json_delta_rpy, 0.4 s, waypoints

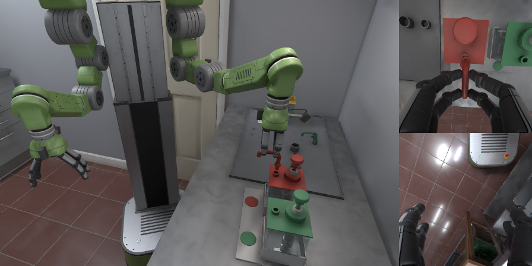R 373 -266 956, 0 0 -100, 0 100 0, 126, tips 18 -74 147, 18 74 147, -18 74 147, -18 -74 147. L 499 373 1036, 0 1 -100, 89 -45 0, 6, tips 18 11 146, 18 -11 147, -18 -11 146, -18 10 146. Base. Camera 1026 46 1454, -84 18 -52, 21 98 -1

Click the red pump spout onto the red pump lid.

{"right": {"position": {"x": -0.1, "y": 0.0, "z": 0.0}}, "left": {"position": {"x": -3.5, "y": 3.2, "z": -8.5}, "rotation": {"roll": -1.5, "pitch": 0.5, "yaw": -1.5}, "grip": 0.00, "thumb": {"thumb_x": 0.0, "thumb_y": -15.1, "thumb_z": -7.2}, "index": {"index_x": 0.0, "index_y": 21.8, "index_z": -10.8}, "middle": {"middle_x": 0.0, "middle_y": 20.6, "middle_z": -9.8}, "ring": {"ring_x": 0.0, "ring_y": -21.0, "ring_z": -10.3}}}
